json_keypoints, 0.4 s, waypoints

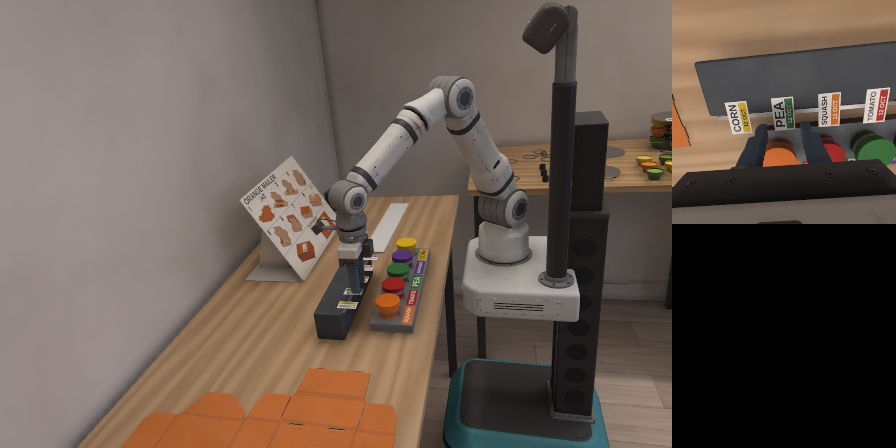R 395 415 103, 1 0 -100, 1 -100 0, 40. Base. Camera 47 1439 730, 32 -86 -39, -95 -29 -13
{"arm": {"points": [393.7, 414.6, 223.1, 394.8, 444.8, 103.2, 395.6, 384.7, 103.1]}, "base": [0.0, 0.0, 0.000]}

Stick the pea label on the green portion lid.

{"arm": {"points": [395.4, 414.6, 204.2, 395.1, 444.5, 84.1, 396.0, 384.4, 84.3]}, "base": [0.1, 0.0, 0.000]}
